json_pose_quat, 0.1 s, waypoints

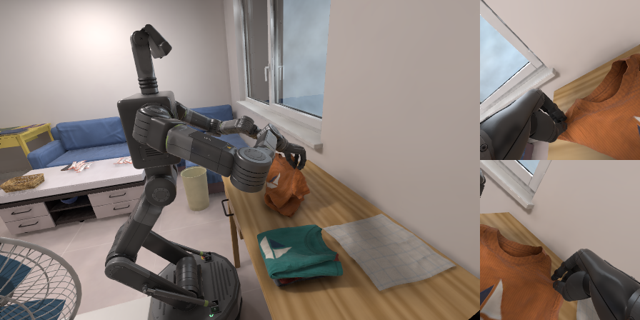R 551 -111 946, 20 4 -98, 97 15 21, 0, tips 15 41 124, 25 50 125, 2 47 125, -12 47 122, -27 49 110. L 518 109 935, 18 5 -98, -95 -25 -18, 0, tips 15 -39 124, 21 -50 126, 5 -50 126, -12 -47 122, -27 -49 110. Base. Camera 133 -915 1362, 19 90 -39, 97 -23 -7
{"right": {"position": [0.551, -0.111, 0.946], "rotation": [0.066, 0.646, 0.756, 0.080], "gripper": 0.000, "thumb": [0.015, 0.041, 0.124], "index": [0.025, 0.050, 0.125], "middle": [0.002, 0.047, 0.125], "ring": [-0.012, 0.047, 0.122], "little": [-0.027, 0.049, 0.110]}, "left": {"position": [0.518, 0.109, 0.935], "rotation": [0.074, -0.787, 0.610, -0.054], "gripper": 0.000, "thumb": [0.015, -0.039, 0.124], "index": [0.021, -0.050, 0.126], "middle": [0.005, -0.050, 0.126], "ring": [-0.012, -0.047, 0.122], "little": [-0.027, -0.049, 0.110]}, "base": [0.000, 0.000, 0.000]}

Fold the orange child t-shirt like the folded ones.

{"right": {"position": [0.550, -0.113, 0.974], "rotation": [0.077, 0.638, 0.761, 0.093], "thumb": [0.019, 0.070, 0.109], "index": [0.020, 0.034, 0.117], "middle": [0.005, 0.039, 0.121], "ring": [-0.012, 0.048, 0.122], "little": [-0.027, 0.050, 0.110]}, "left": {"position": [0.524, 0.111, 0.961], "rotation": [0.077, -0.783, 0.615, -0.056], "gripper": 0.001, "thumb": [0.019, -0.069, 0.109], "index": [0.019, -0.031, 0.117], "middle": [0.005, -0.041, 0.121], "ring": [-0.012, -0.048, 0.122], "little": [-0.027, -0.050, 0.110]}}
